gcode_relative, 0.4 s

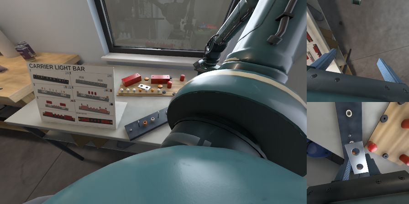R 167 -614 124, 0 0 -100, 98 -21 0, 40. L 482 231 286, 0 0 -100, 0 100 0, 110. Base. Head -52 46. Camera 79 -63 474, 43 -55 -72, -78 -62 0

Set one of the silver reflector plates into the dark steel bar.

T1 G91 G1 X-17.0 Y5.7 Z-57.2 A0.3 B-0.2 C-9.2 S34.8
